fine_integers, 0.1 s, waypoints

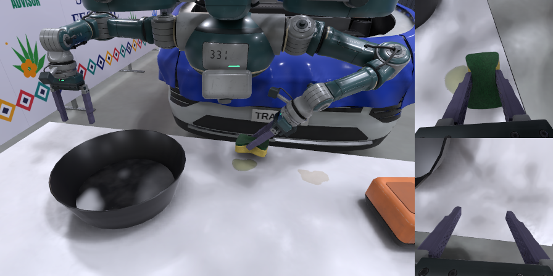R 224 -440 860, 4 0 -100, 2 -100 0, 80. L 165 99 799, -11 -65 -75, -99 17 0, 39. Camera 825 80 1221, -83 -15 -53, -18 98 0
22390,-43996,86014,31382,387,579,8000,16475,9910,79855,16261,-19203,6117,3933

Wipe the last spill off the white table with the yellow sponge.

22396,-43991,86013,31428,590,495,8000,16333,9526,79831,16187,-19256,6099,3790
